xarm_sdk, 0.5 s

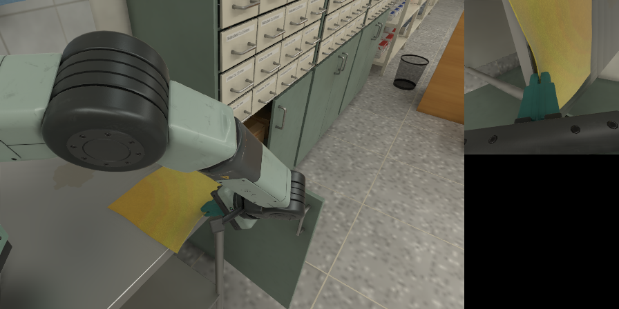R 153 -495 883, 52 53 -67, 47 48 74, 2. Camera -292 -459 1407, 76 -14 -63, -17 -99 2
arm.set_servo_cartesian([152.7, -494.8, 882.8, 132.0, 0.0, 135.5])
arm.set_gripper_position(18)

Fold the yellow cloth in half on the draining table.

arm.set_servo_cartesian([163.8, -483.1, 914.8, 163.2, -0.1, 135.4])
arm.set_gripper_position(4)
